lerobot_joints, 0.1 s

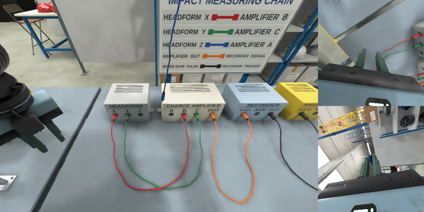R joints 161 13 -51 62 33 -75 126, 573 -145 816, 99 1 17, 17 1 -99, 11. L joints 139 63 -92 130 106 -96 116, 383 268 183, 0 0 -100, 76 -65 0, 29. Torso joints 362. Base. Head 0 44. Camera 212 1 467, 73 0 -69, 0 -100 0
{"right_j1.pos": 160.5, "right_j2.pos": 13.0, "right_j3.pos": -51.0, "right_j4.pos": 61.9, "right_j5.pos": 32.6, "right_j6.pos": -75.2, "right_j7.pos": 125.9, "right_grip.pos": 10, "left_j1.pos": 139.3, "left_j2.pos": 63.4, "left_j3.pos": -91.6, "left_j4.pos": 129.7, "left_j5.pos": 106.5, "left_j6.pos": -96.5, "left_j7.pos": 116.3, "left_grip.pos": 26, "t1.pos": 361.7, "forward.pos": 0.0, "left.pos": 0.0, "turn_left.pos": 0.0, "pan.pos": 0.0, "tilt.pos": 43.5}

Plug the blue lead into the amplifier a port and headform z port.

{"right_j1.pos": 160.5, "right_j2.pos": 13.1, "right_j3.pos": -51.0, "right_j4.pos": 61.9, "right_j5.pos": 32.6, "right_j6.pos": -75.2, "right_j7.pos": 125.9, "right_grip.pos": 0, "left_j1.pos": 139.3, "left_j2.pos": 63.4, "left_j3.pos": -91.6, "left_j4.pos": 129.7, "left_j5.pos": 106.5, "left_j6.pos": -96.5, "left_j7.pos": 116.3, "left_grip.pos": 26, "t1.pos": 361.7, "forward.pos": -5.8, "left.pos": 13.2, "turn_left.pos": 0.0, "pan.pos": 0.0, "tilt.pos": 43.5}
